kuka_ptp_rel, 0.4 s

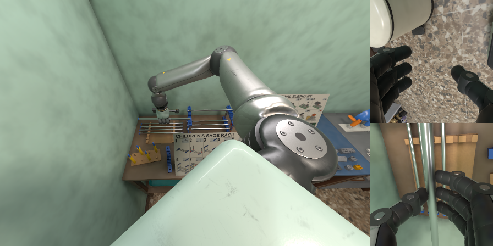R joints 92 42 -114 93 -67 -16 1, 590 -301 997, 22 -16 -96, -73 62 -27, 5, tips 0 -12 144, 23 12 146, 0 11 146, -23 11 147. L joints -8 11 -123 24 -12 -21 -108, -193 316 524, -33 25 -91, 50 -77 -39, 50, tips 0 34 145, 23 -33 147, 0 -33 147, -23 -33 147. Torso joints 896. Base. Head -41 52. Camera 110 -49 1617, 46 -41 -78, -66 -75 0

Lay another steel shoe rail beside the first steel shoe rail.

R: PTP_REL {A1 2.96, A2 15.63, A3 -2.81, A4 7.58, A5 2.39, A6 -1.55, A7 -9.13}
R: GRIP(0.0)
R: SET_thumb({thumb_x 0.0, thumb_y -1.2, thumb_z 0.2})
R: SET_middle({middle_x 0.0, middle_y 1.0, middle_z 0.0})
R: SET_ring({ring_x 0.0, ring_y 1.0, ring_z 0.0})
L: PTP_REL {A1 0.24, A2 0.35, A3 -0.06, A4 0.79, A5 -0.04, A6 -0.32, A7 0.09}
L: GRIP(50.0)
